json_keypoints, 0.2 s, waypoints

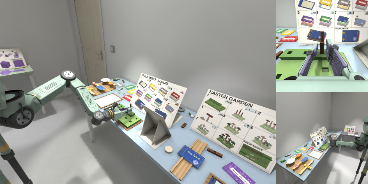R 810 -142 877, 98 0 -19, 0 -100 0, 24. Base. Camera 307 -762 1439, 62 64 -46, 73 -68 2
{"arm": {"points": [691.8, -141.8, 900.4, 809.7, -120.3, 877.3, 809.5, -164.6, 877.4]}, "base": [0.0, 0.0, 0.000]}

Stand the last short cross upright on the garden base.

{"arm": {"points": [669.1, -141.4, 914.1, 787.0, -119.9, 890.7, 786.8, -164.2, 890.9]}}
